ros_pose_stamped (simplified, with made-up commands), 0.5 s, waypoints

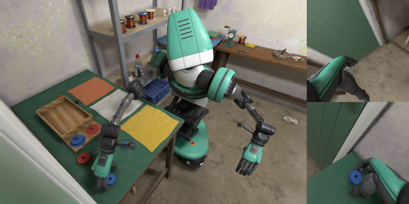R 799 -1 800, 0 0 -100, 96 28 0, 60, tips 15 9 124, 23 84 126, 6 84 125, -10 40 66, -22 39 60. L 311 459 684, 0 0 -100, -100 0 0, 96, tips 15 12 123, 21 -106 124, 4 -106 125, -13 -107 122, -28 -104 102. Base. Camera 895 311 1488, -59 -44 -68, -59 81 -1
right_pose: {position: {x: 0.7989, y: -0.0012, z: 0.8005}, orientation: {x: -0.602, y: -0.799, z: 0.000, w: 0.002}}
right_gripper: {position: 0.0600}
right_thumb: {thumb_x: 0.0152, thumb_y: 0.0094, thumb_z: 0.1242}
right_index: {index_x: 0.0233, index_y: 0.0843, index_z: 0.1255}
right_middle: {middle_x: 0.0063, middle_y: 0.0845, middle_z: 0.1253}
right_ring: {ring_x: -0.0098, ring_y: 0.0402, ring_z: 0.0659}
right_little: {little_x: -0.0215, little_y: 0.0387, little_z: 0.0595}
left_pose: {position: {x: 0.3112, y: 0.4594, z: 0.6844}, orientation: {x: 0.707, y: -0.707, z: -0.001, w: 0.000}}
left_gripper: {position: 0.0960}
left_thumb: {thumb_x: 0.0150, thumb_y: 0.0120, thumb_z: 0.1231}
left_index: {index_x: 0.0211, index_y: -0.1056, index_z: 0.1242}
left_middle: {middle_x: 0.0040, middle_y: -0.1062, middle_z: 0.1253}
left_ring: {ring_x: -0.0126, ring_y: -0.1069, ring_z: 0.1215}
left_little: {little_x: -0.0282, little_y: -0.1044, little_z: 0.1022}
base: {forward: 0.0000, left: 0.0000, turn_left: 0.000}

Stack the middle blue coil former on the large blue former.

right_pose: {position: {x: 0.8020, y: -0.0014, z: 0.7981}, orientation: {x: -0.601, y: -0.799, z: 0.000, w: 0.001}}
right_gripper: {position: 0.0598}
right_thumb: {thumb_x: 0.0152, thumb_y: 0.0092, thumb_z: 0.1242}
right_index: {index_x: 0.0233, index_y: 0.0841, index_z: 0.1255}
right_middle: {middle_x: 0.0063, middle_y: 0.0843, middle_z: 0.1253}
right_ring: {ring_x: -0.0099, ring_y: 0.0403, ring_z: 0.0659}
right_little: {little_x: -0.0213, little_y: 0.0388, little_z: 0.0598}
left_pose: {position: {x: 0.3114, y: 0.4592, z: 0.6844}, orientation: {x: 0.707, y: -0.707, z: -0.001, w: 0.000}}
base: {forward: 0.0000, left: -0.0001, turn_left: 0.000}
